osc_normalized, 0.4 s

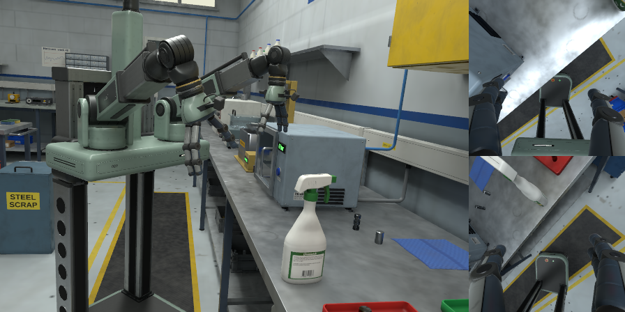R 628 -277 298, 26 30 -92, 2 -95 -31, 126, tips 0 -75 146, 12 74 147, -12 74 147. L 535 152 325, 0 0 -100, 0 -100 0, 126, tips 0 75 145, 12 -74 147, -12 -74 147. Camera 1132 -914 457, -56 80 -19, 81 58 7

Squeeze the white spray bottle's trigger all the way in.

[0.398, 0.429, 0.007, -0.371, -0.077, -0.400, -1.00, 0.000, 0.000, 0.000, 0.000, 0.000, 0.000, 0.000, 0.000, 0.000, 0.000, 0.000, 0.000, 0.000, 0.000, 0.000, -1.00, 0.000, 0.000, 0.000, 0.000, 0.000, 0.000, 0.000, 0.000, 0.000]
